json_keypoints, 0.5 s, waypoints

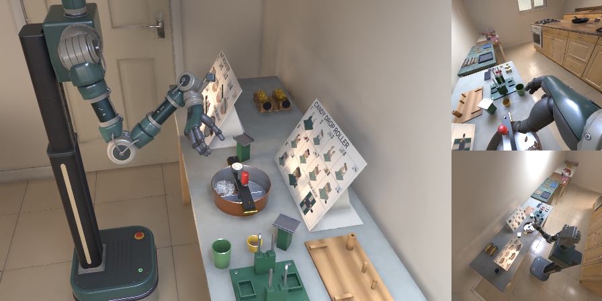R 445 -375 276, 54 -45 -71, -64 -77 0, 75, tips 15 1 125, 24 91 125, 6 92 126, -10 40 66, -21 40 59. Base. Camera 277 -1489 1048, 15 80 -58, 98 -18 0
{"arm": {"points": [380.8, -321.0, 361.4, 475.9, -338.6, 275.9, 415.1, -411.8, 276.3], "thumb": [15.3, 1.4, 124.7], "index": [23.7, 91.4, 125.5], "middle": [6.2, 91.6, 125.5], "ring": [-10.1, 40.0, 65.8], "little": [-21.2, 39.5, 59.2]}, "base": [0.0, 0.0, 0.000]}

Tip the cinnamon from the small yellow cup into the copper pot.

{"arm": {"points": [413.9, -409.3, 310.1, 507.6, -422.8, 224.3, 456.3, -494.4, 224.6], "thumb": [15.4, 7.9, 124.7], "index": [23.6, 86.5, 125.4], "middle": [6.2, 86.8, 125.0], "ring": [-10.2, 39.9, 65.8], "little": [-20.8, 39.6, 59.3]}, "base": [0.0, -0.1, 0.000]}
